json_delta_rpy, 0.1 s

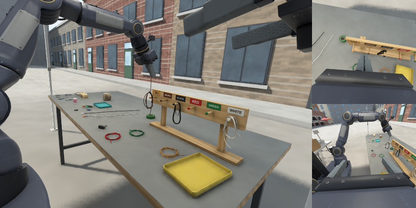R 389 -163 1199, -11 97 -24, 99 11 -1, 110. L 640 380 1113, 55 11 -83, 19 -98 0, 1. Camera 186 -308 1152, 56 80 -22, 82 -57 5

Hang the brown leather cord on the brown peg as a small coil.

{"left": {"position": {"x": 1.5, "y": 0.3, "z": 0.1}, "grip": 0.03}}
